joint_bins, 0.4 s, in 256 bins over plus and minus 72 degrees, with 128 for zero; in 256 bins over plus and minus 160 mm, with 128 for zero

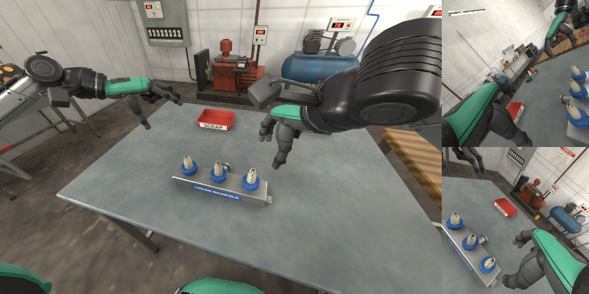R joints 76 42 -49 137 58 -104 68, 398 -65 198, 2 9 -100, 98 17 4, 68, tips 15 5 124, 24 88 126, 6 89 125, -10 40 66, -21 39 59. L joints 40 73 -16 110 117 -56 -35, 498 232 214, 23 -39 -89, -50 74 -45, 96, tips 15 12 123, 24 -105 124, 6 -106 125, -10 -40 66, -21 -39 60. Torso joints 235. Base. Head 7 35. Camera 146 12 431, 72 11 -68, 13 -99 -2

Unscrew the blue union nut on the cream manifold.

141 123 112 124 131 129 133 181 128 128 128 128 128 128 128 128 128 128 128 128 128 128 128 128 128 128 128 129 127 126 255 128 128 128 128 128 128 128 128 128 128 128 128 128 128 128 128 128 128 128 128 128
